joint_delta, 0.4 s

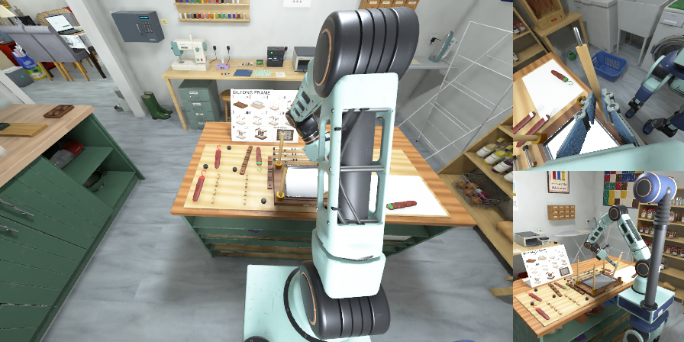R joints -6 33 -5 106 -35 78 142, 385 -156 219, -44 -61 -66, -84 54 6, 14. Torso joints 444. Base. Camera -3 138 717, 65 2 -76, 3 -100 0

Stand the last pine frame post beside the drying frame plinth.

R531678438325444605514486 B500500500
